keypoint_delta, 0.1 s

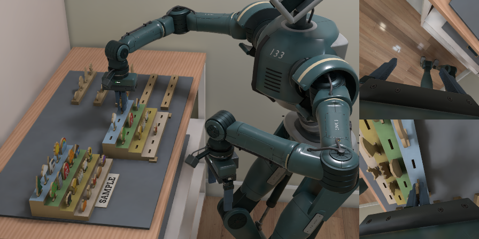R -221 1040 1757, 1 100 0, -99 1 16, 5. L 81 999 1234, 0 100 0, -29 0 96, 110. Base. Camera 1129, -1 53 85, 100 2 0

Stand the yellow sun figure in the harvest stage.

R500500500511500498489500502 L500500500 B500500500
